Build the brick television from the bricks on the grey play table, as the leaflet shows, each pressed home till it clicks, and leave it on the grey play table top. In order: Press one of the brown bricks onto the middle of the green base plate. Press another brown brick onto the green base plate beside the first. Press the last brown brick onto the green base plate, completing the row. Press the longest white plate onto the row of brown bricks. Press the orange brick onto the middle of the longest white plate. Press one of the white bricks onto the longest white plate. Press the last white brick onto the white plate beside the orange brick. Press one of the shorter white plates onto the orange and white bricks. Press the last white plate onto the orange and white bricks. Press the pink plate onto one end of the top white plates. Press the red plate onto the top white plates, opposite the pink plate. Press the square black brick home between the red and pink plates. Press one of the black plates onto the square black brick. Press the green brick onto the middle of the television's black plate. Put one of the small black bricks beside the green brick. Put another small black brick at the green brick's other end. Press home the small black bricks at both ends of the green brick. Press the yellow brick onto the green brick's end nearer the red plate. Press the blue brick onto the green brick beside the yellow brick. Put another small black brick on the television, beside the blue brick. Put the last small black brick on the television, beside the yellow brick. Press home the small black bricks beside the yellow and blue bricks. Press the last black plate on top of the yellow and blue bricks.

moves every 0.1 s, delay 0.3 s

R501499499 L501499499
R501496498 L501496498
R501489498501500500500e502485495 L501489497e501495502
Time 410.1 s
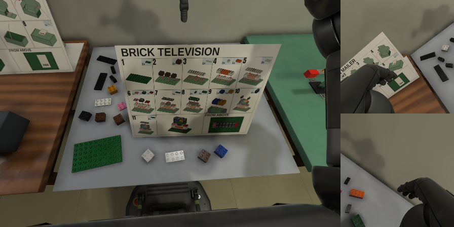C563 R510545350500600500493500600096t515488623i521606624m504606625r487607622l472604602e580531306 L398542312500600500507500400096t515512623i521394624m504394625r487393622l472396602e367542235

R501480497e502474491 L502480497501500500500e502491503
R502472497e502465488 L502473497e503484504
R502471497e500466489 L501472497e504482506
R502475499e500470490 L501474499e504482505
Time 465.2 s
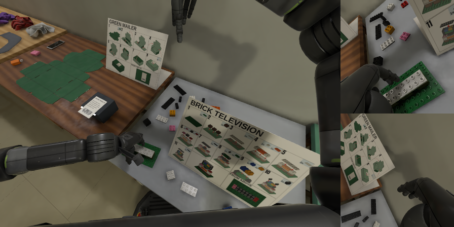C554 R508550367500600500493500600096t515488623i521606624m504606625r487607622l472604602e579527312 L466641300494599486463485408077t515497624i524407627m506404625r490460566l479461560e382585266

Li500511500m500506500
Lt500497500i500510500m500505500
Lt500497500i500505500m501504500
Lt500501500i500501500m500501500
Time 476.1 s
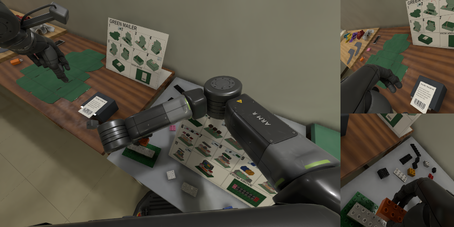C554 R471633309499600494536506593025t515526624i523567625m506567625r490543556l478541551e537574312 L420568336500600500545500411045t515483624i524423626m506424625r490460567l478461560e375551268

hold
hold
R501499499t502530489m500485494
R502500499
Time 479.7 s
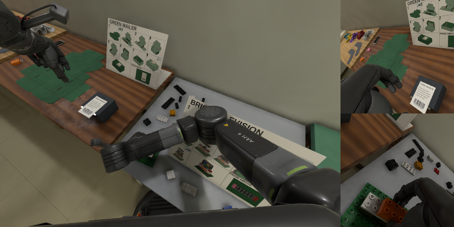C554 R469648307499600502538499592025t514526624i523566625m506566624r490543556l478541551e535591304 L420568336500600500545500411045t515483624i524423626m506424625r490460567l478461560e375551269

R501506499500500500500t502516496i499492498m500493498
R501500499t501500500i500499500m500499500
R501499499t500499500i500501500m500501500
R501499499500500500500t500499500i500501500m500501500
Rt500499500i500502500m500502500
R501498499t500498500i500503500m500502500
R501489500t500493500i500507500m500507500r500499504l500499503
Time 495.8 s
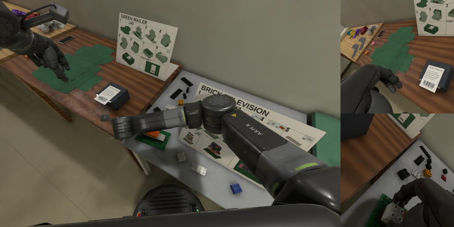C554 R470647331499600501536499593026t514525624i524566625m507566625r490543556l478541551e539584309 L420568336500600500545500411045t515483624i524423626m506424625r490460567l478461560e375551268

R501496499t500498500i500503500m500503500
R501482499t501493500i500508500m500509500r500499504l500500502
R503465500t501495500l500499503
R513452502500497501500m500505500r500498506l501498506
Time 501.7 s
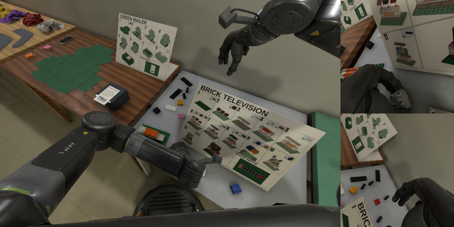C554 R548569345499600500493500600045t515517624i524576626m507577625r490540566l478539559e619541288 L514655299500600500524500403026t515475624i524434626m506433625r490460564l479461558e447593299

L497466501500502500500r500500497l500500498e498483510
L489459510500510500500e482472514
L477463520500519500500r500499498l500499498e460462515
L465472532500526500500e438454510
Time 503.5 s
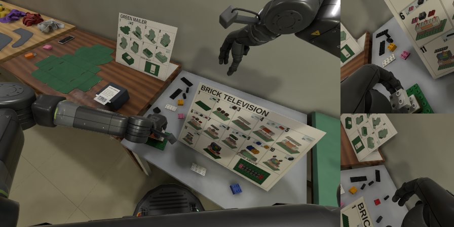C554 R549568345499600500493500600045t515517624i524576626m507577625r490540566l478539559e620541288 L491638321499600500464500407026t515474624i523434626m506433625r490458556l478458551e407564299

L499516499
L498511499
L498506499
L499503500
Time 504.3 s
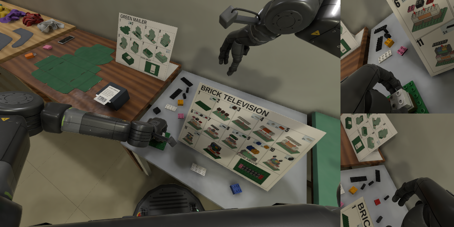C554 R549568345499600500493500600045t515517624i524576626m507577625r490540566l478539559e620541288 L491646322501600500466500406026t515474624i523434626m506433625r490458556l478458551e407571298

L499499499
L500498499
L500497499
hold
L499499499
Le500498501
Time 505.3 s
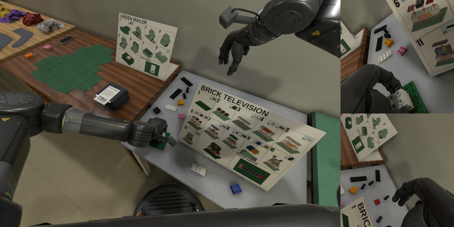C555 R549568345499600500493500600045t515517624i524576626m507577625r490540566l478539559e620541288 L491646322501600500466500406026t514474624i523434626m506433625r490458556l478458551e407571298

L499504499
L498507498
L498510498
L498512498
L497512498
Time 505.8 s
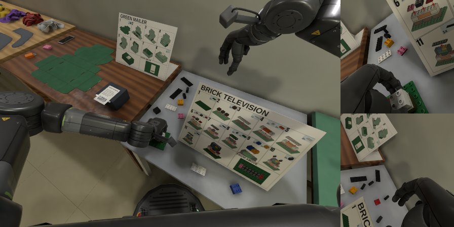C554 R549568345499600500493500600045t515517624i524576626m507577625r490540566l478539559e620541288 L491646322501600500466501406026t514474624i523434625m506434625r490458556l478458551e407571298

L497512498498500501500
hold
hold
L497513498
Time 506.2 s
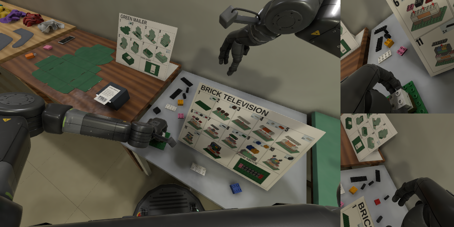C554 R549568346499600500493500600045t515517624i524576626m507577625r490540566l478539559e620541289 L492647322502600501466502406026t514474624i523434625m506434625r490458556l478458551e407571298

L497515497
hold
hold
hold
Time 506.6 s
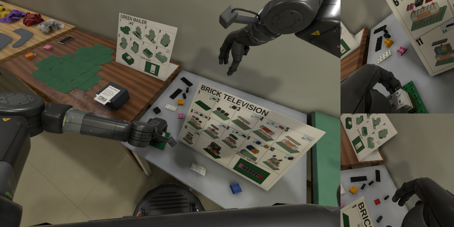C554 R549568346499600500493500600045t515517624i524576626m507577625r490540566l478539559e620541289 L492647323502600500466501406026t514475624i523435625m506434624r490458556l478458551e407571298

L498507498499500500500t502483496i499508498m500507498
L500500499500500500500t500499500i500500501m500500501e501498501
L500500499t500501500i500499500m500499500
L500498499t500501500i500499500m500499500
L500488499t500501499i500498499m500498499
L499477497499500500500t500502500i500497500m500498500
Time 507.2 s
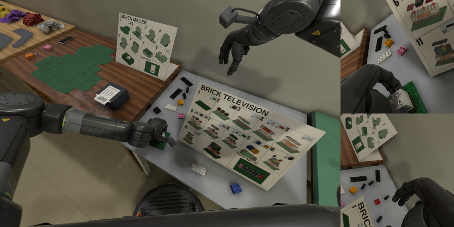C554 R549568345499600500493500600045t515517624i524576626m507577625r490540566l478539559e620541288 L492646322502600501466501406028t514476625i523434625m506434625r490458556l478458551e407571298

L493478486492501503500t501507500i500492500m500492500r500501504l500501501
L489486476485502507500t501505500l501502505e498476504
L491495481488502506500i500495500m500495501r500502504l500501504e501483504
L496500492r500501505l500501503
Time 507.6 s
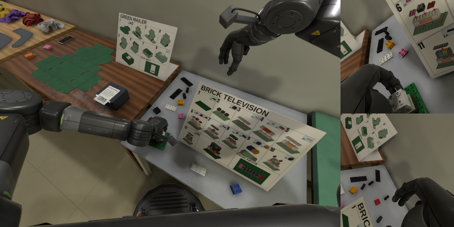C555 R549568345499600500493500600045t515517624i524576626m507577625r490540566l478539559e620541288 L492642322502600500466501406032t514478624i523432625m506431624r490458556l478458551e407568298

L499503499l500500502
L499502500r500499503
L499505499t500499500r500500502l500500502
L498508498499500500500m500499500r500500502
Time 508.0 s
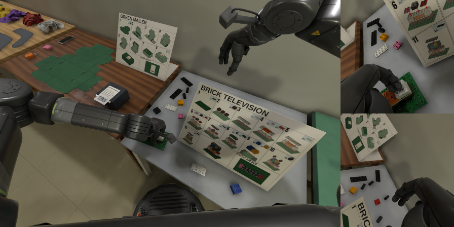C555 R549568345499600500493500600045t515517624i524576626m507577625r490540566l478539559e620541288 L489639315495599486464485408044t515483624i523424625m506424625r490460562l478460556e406562299

L498511497i501499500l500500502
L497513496498500501500m501498501l501500501
L497511496i501497500
L497509496i501496501m501497502l501501501
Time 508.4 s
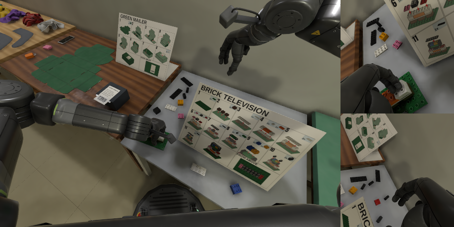C554 R549568345499600500493500600045t515517624i524576626m507577625r490540566l478539559e620541288 L489641315495599487464486408043t515483624i523425625m506425624r490460565l478460558e407563299

L499501497m500496503
L500493498498500500500i500495501
L500490499m500497502
L500489499i500499500
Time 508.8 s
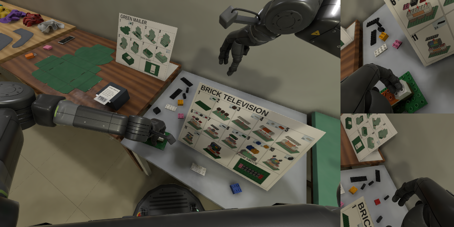C554 R549568346499600500493500600045t515517624i524576626m507577625r490540566l478539559e620541289 L488641316495599488464487408042t515483624i524426625m506425624r490460566l479461559e406564299

Li500502500m500501499
Lm500502499
hold
hold
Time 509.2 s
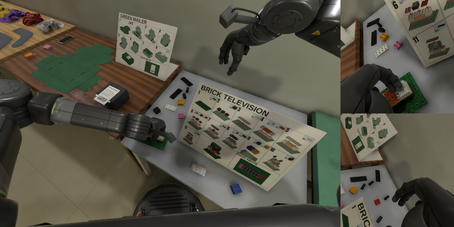C555 R549568345499600500493500600045t515517624i524576626m507577625r490540566l478539559e620541288 L489638315495599486464485408046t515482624i524422626m506422626r490460566l479461560e406562299

L499488500e500489501
L499478499
L500481499
L500492498
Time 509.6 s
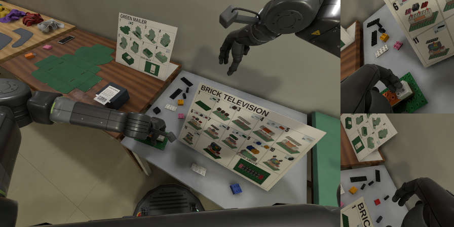C555 R549568345499600500493500600045t515517624i524576626m507577625r490540566l478539559e620541288 L489638315495599486464485408044t515482624i524424626m506423625r490460566l479461560e406562299

hold
hold
hold
Lt500501500i500499500m500501500
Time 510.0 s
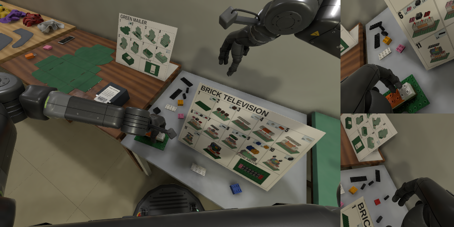C554 R549569345499600500493500600045t515517624i524576626m507577625r490540566l478539559e620541288 L489632315495599486464485408044t515482624i524424626m506424625r490460566l479461560e406558299

Lt500507501i498491501m499511495
Lt500518501i495481501m499525479
Lt500522500i494479499m500530460
Lt500521498i494483497m500518462
Lt500513497i498489497
Li498494498m501502491
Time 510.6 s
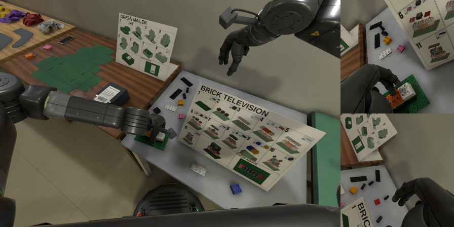C554 R549569345499600500493500600045t515517624i524576626m507577625r490540566l478539559e620541288 L489632315495599486464485408051t515491625i522413627m506438617r490460566l479461560e406558299

Lm500501494
Lt500501500
hold
hold
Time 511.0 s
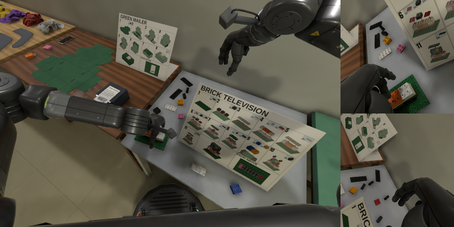C554 R549569345499600500493500600045t515517624i524576626m507577625r490540566l478539559e620541288 L489632315495599486464485408071t515511623i517395624m506456579r490460566l479461560e406558299

hold
hold
L503500515t500489502i499512502
L508502533501501499500t500484501i499517499
L512505548502502498500t500485498i500516495e515499508
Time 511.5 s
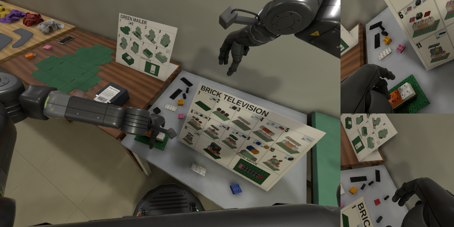C554 R549569345499600500493500600045t515517624i524576626m507577625r490540566l478539559e620541288 L489632315495599486464485408072t515512623i516394623m506457575r490460566l479461560e406558299

L514508555502503498500t500489493i500512488
L514511559502502498500t500489485i501512485
L515515560501502498500t501491485i500504492
L514517559502502498500t501496491i501503495e531512510
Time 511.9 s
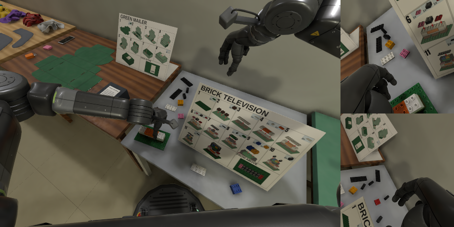C554 R549569345500600500493500600045t515517624i524576626m507577625r490540566l478539559e620541288 L492634326496599487463486408048t515497624i515412622m506457575r490460566l479461560e409558301

R499499498 L515518558502502498500t500500499i500499500e535513509
L513519553502502498500t500495500i501505498m501500498r500500499l500499499e537516508
L511520545502501498500t500498498i500501499m501500500r500499500l500499500e536519505
L508522533502501498500t500496499i500502499m500500499r500500499l500500499
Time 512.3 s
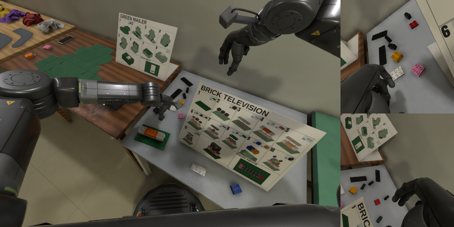C555 R549568345500600500493500600045t515517624i524576626m507577625r490540566l478539559e620541288 L498639350498599488460488409031t516485608i516422609m506457575r490460566l479461560e420561305

L505521520t500500499i500499500m500500501r500500501l500500501
L501514508
L500505502
hold
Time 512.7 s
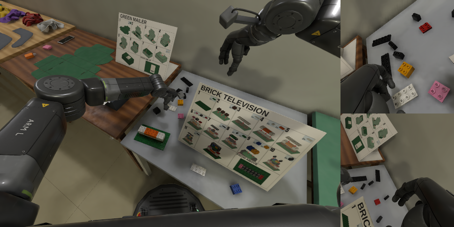C555 R549568345499600500493500600045t515517624i524576626m507577625r490540566l478539559e620541288 L502648369500599489458490410027t516482607i516424608m506457574r490460566l479461559e434568307

Lr500500499
hold
L499504499
L500513500
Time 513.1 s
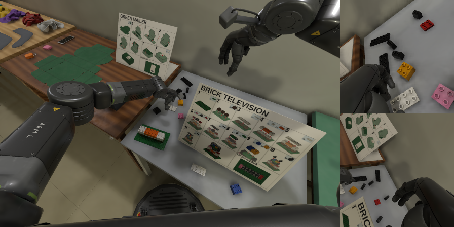C555 R548568345499600500493500600045t515517624i524576626m507577625r490540566l478539559e620541288 L503652371500599490457491410028t516482607i516424608m506457575r490460567l479461560e437571307

L500519500
L500518499501501500500
L499513499
L499508499
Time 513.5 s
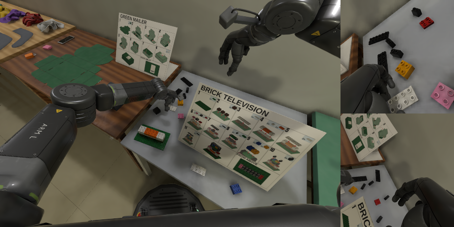C555 R548568345499600500493500600045t515517624i524576626m507577625r490540566l478539559e620541288 L503655372500599490457491410028t516482607i516424608m506457575r490460566l479461560e438573307

L499504499t501494499i501506500
Lt501488499i501510501
L499503498i501511501
Lt501493500i501509501
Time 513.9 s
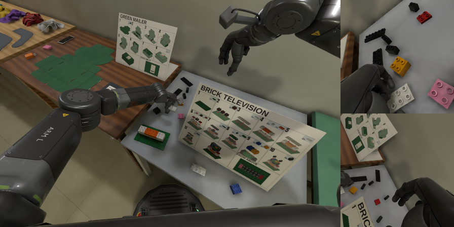C555 R548568345499600500493500600045t515517624i524576626m507577625r490540566l478539559e620541288 L503660372500600491457492410027t516482607i516425607m506457575r490460566l479461560e440576306

Lt500505500i500501500l500500499
Lt500501498i501503498m500500498r500500498l500500498
Lt500497498i501506497m500500497r500500497l501500497
Lt500497499i500503500m500500497r500500497
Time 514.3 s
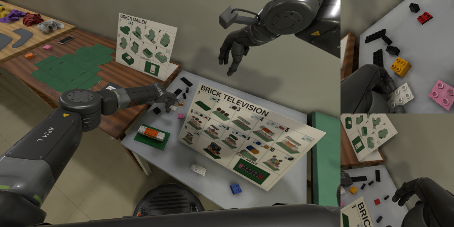C554 R548569345499600500493500600045t515517624i524576626m507577625r490540566l478539559e620541288 L503659373500600492457493410016t517475607i517432608m506457575r490460566l479461560e440577306

Lt500495499i500505500m500500497r500500497l500500497
Lt500495498i501506499m500500497r500500497
L499501498t500494498i501508498m500500497r500500497l500500498
L499497498t500493498i501509498m500500497l501499498
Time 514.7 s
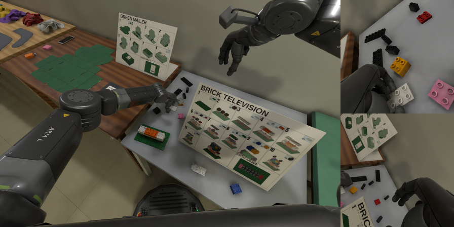C554 R548568345499600500493500600045t515517624i524576626m507577625r490540566l478539559e620541288 L503660372500600491456492410016t517476606i517433607m506457571r490460563l479461557e440577306

L499487497m500500497r500499498l501499498
L498470497t501492497i502510497m500500497r500499498l500499498e490479506
R499498498 L495460488500499500500
L489461470499498499500i502510495m500499498r499499498l500499498
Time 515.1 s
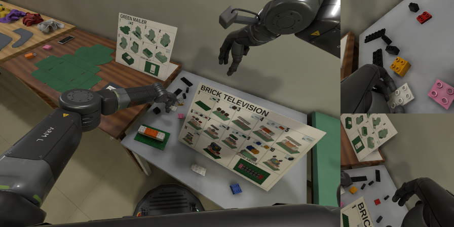C555 R548569345499600500493500600045t515517624i524576626m507577625r490540566l478539559e620541288 L503659372500600491457492410016t517475607i517433608m507457567r490460560l479460554e440577305

L483473451499498499500
L479482441499497499500
L478488435499497499500m500499499r500499499l500500499e454491486
L478488435498497498500e458493484
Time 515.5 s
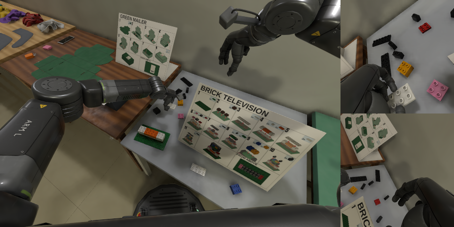C555 R548569345499600500493500600045t515517624i524576626m507577625r490540566l478539559e620541288 L501646364501600491458492410016t518475607i518433608m507456564r490459557l479459552e431567307

L480488439e463495484
L481490443499498499500e469499484
L485499454
L489511469499499499500
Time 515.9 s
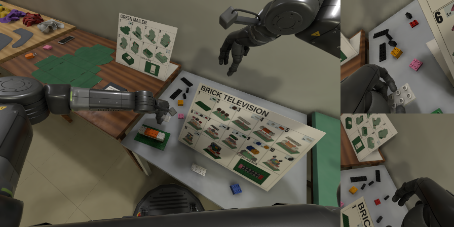C554 R549569345499600500493500600045t515517624i524576626m507577625r490540566l478539559e620541288 L493640340503599490462492408017t518475607i518434608m506455563r490458556l478458551e412563302

L494516483
L497510493
hold
L500500499
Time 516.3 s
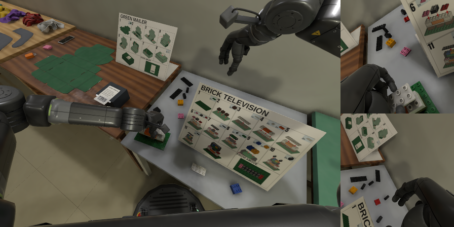C554 R549568345499600500493500600045t515517624i524576626m507577625r490540566l478539559e620541288 L488641324505599490463492407017t518475607i518434608m506455563r490458556l478458551e402564296

hold
hold
L499502499500501500500
L499506499499503500500
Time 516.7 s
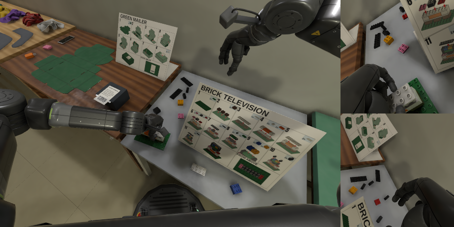C555 R549568345499600500493500600045t515517624i524576626m507577625r490540566l478539559e620541288 L487643323504599489463492407017t518475607i518434608m506455563r490458556l478458551e401566295

L499506499
L500503499
L500502499
L499502499
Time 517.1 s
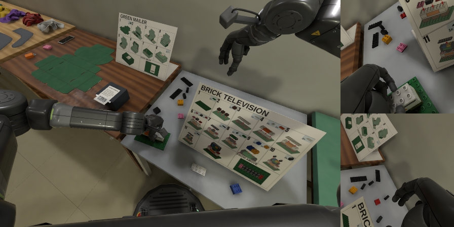C555 R549568345499600500493500600045t515517624i524576626m507577625r490540566l478539559e620541288 L487645323504599488461491408017t518475607i518434608m506455563r490458556l478458551e402567295

L499501499
hold
Lt499492496m500500499r500499500
hold
hold
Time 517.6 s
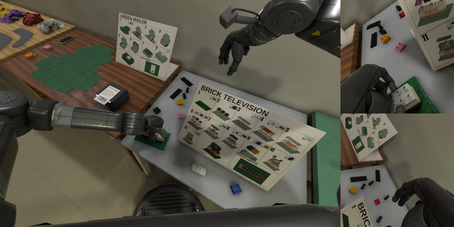C554 R549568345499600500493500600045t515517624i524576626m507577625r490540566l478539559e620541288 L487646323504599488460491409017t518475607i518434608m506455563r490457556l478458551e402567295

L499500499t499496498i500505498
L499499499t501500500i500501500m500500501
Lt500501500i500499500r500501500
L499498499t500502500i500498500
L500493499t499503500i500497500
L499488497499500501500t500504500i500497500
L494488485497498506500t498506500i499492500m500501504r500500503l500501503e504487505
L490492474495497511500m500502507r500501504
L493497478496498510500m500501507r500503504l501502506
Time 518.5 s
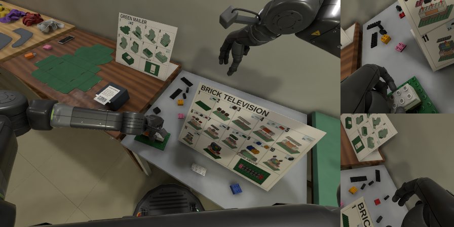C555 R549568345499600500493500600045t515517624i524576626m507577625r490540566l478539559e620541288 L487644323504599488461490409021t517478607i517431608m506455563r490458556l478458551e402567295

L497500490t500500499m500500506r500501506l500501504
L499503499500500501500l500500502
L499505500m500500503l500500502
L498507499500500500500r500500502
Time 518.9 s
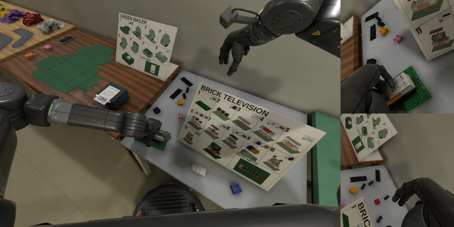C554 R549568345499600500493500600045t515517624i524576626m507577625r490540566l478539559e620541288 L484642315493598483465482408029t516483607i516423608m506457571r490460561l478461556e403563297

L497510498
L496514498498500501500l501500501
L495517497l501500501
L494519496497499502500i499498503
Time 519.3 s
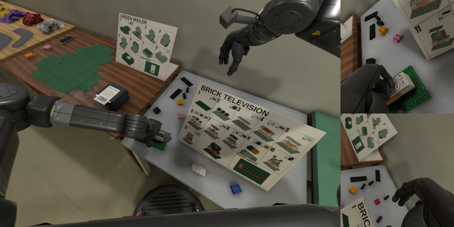C554 R549568345499600500493500600045t515517624i524576626m507577625r490540566l478539559e620541288 L484643316493598484465482408028t516483606i517424606m506456574r490460565l478461558e404564297

L492522495i499497505l500500501
L492522494495499503500i498495506
L492519494i498495507
L496504494495499502500i498493508
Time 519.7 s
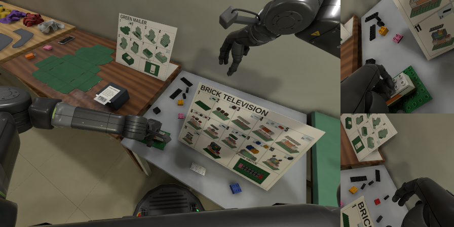C554 R549568346499600500493500600045t515517624i524576626m507577625r490540566l478539559e620541289 L484645318494599486464485408026t516483606i517427603m506456574r490460566l479461559e403566298

L498489495496499501500i498492509e501489503
L499486497i498493508
L500487500
Li500502498
